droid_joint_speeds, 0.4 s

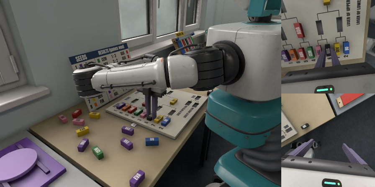R joints 101 88 -85 118 -82 104 -138, 340 -419 175, 0 0 -100, -19 -98 0, 128. L joints 76 52 -87 124 78 -89 7, 365 196 29, 0 1 -100, -91 -42 0, 20. Torso joints 312. Base. Camera -248 570 488, 80 -42 -43, -48 -88 -4

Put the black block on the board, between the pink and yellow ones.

[0.00, 0.00, 0.00, 0.00, 0.00, 0.00, 0.00, 0.00, 0.00, 0.00, 0.00, 0.00, 0.00, 0.00, 0.00, 0.73, 0.000, 0.000, 0.000, 0.000]
